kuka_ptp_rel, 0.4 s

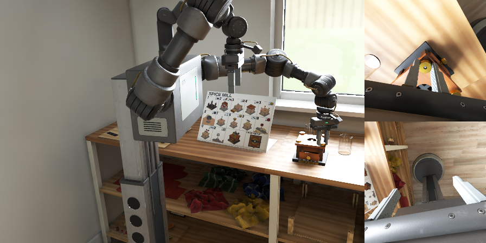R joints 142 7 -89 118 -66 48 -148, 316 -20 467, 0 0 -100, 0 -100 0, 110. L joints 94 26 -126 56 -63 22 -120, 647 367 111, 0 0 -100, -90 -44 0, 23. Torso joints 825. Base. Camera 555 -1208 755, -34 88 -33, 94 34 -6

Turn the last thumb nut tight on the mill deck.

L: PTP_REL {A1 0.01, A2 -0.01, A3 -0.06, A4 0.00, A5 0.07, A6 0.04, A7 -0.10}
L: GRIP(38.3)
